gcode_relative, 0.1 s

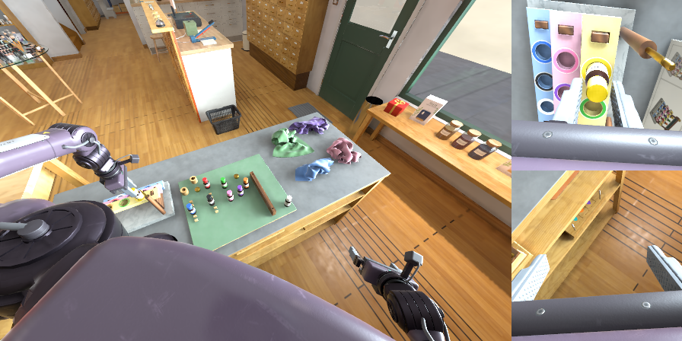R 369 -259 193, 64 0 -77, 1 -100 0, 110. L 240 635 197, 2 -1 -100, -65 -76 0, 32. Base. Camera 120 33 793, 56 25 -79, 41 -91 0

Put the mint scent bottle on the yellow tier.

T2 G91 G1 X0.0 Y0.3 Z8.9 A0.0 B0.0 C0.0 S36.6
